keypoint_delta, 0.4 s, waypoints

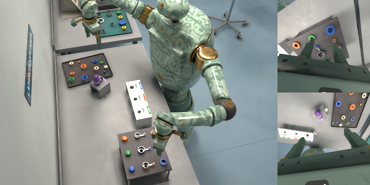R -243 866 1101, 0 100 0, -59 0 80, 110. L 101 1023 544, 1 100 0, -41 1 -91, 51. Base. Camera 1254, 0 76 65, 100 0 0

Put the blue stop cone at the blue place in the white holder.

R500500500 L512550477490500504511500492 B500500500
